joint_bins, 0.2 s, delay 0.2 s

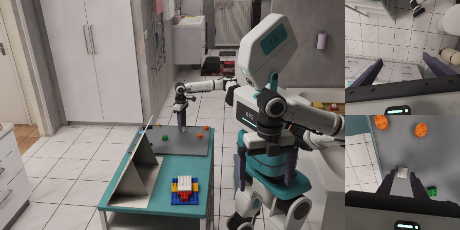R joints 107 125 -106 105 -100 91 -148, 176 -620 47, 0 1 -100, 77 64 0, 47. L joints 149 54 -123 75 -63 115 -93, 420 421 399, 0 0 -100, -94 34 0, 128. Torso joints 385. Base. Camera 971 1015 1016, -37 -82 -44, -90 43 -6

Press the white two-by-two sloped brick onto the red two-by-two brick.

128 128 124 127 127 123 128 15 128 128 128 128 128 128 128 255 128 128 128 128
